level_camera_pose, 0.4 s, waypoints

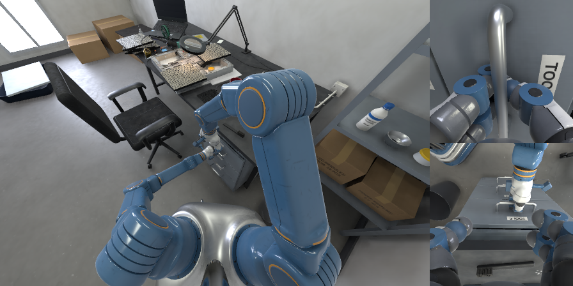R -17 588 399, 6 99 9, -63 -3 78, 65, tips 0 -45 116, 15 43 117, -15 43 118. L 17 818 512, 75 24 62, 18 -97 16, 0, tips 0 4 114, 16 -6 119, -16 -6 119. Camera 901, 0 83 56, 100 0 0
R496647350506599509437497578065t500500500i500500500m500500500 L504705378575524562518403516000t500500500i500500500m500500500

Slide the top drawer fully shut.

R496647350506599509437497578066t500501500 L504704378575525562519403516000t500509501i499495501m501495501
